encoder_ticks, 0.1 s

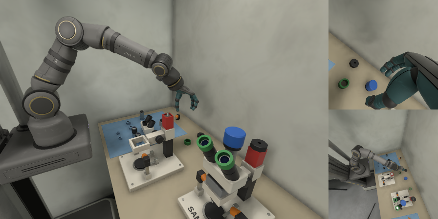R joints -7 29 -37 91 46 35 -43, 569 -161 998, -1 0 -100, 99 -15 -1, 54, tips 13 6 104, 17 73 105, 3 73 105. Torso joints 550. Base. Camera 219 -658 1284, 40 80 -44, 89 -45 -1
1966,2382,1627,3089,2568,2444,1556,54,13,6,104,17,73,105,3,73,105,550,0,0,2048

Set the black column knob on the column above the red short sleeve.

1987,2533,1668,2966,2613,2405,1608,55,13,6,104,17,73,105,3,73,105,550,0,0,2048
